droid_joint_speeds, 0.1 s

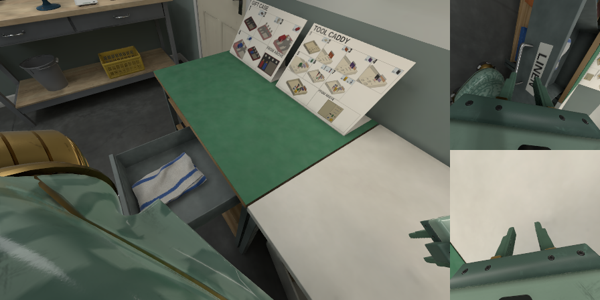R joints 62 55 -70 113 83 -100 -52, 485 -271 876, 28 -6 -96, -64 -75 -14, 40. L joints -28 2 83 89 119 -120 29, 41 516 753, 65 -24 -72, 68 -23 70, 36. Torso joints 321. Base. Head 38 52. Camera 131 47 1350, 48 38 -79, 62 -79 0

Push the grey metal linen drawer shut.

[0.00, 0.00, 0.00, 0.00, 0.00, 0.00, 0.00, 0.63, 0.13, 0.14, 0.00, -0.58, 0.10, -0.01, -0.37, 0.68, 0.000, 0.000, 0.000, 0.00, 0.00, 0.00]
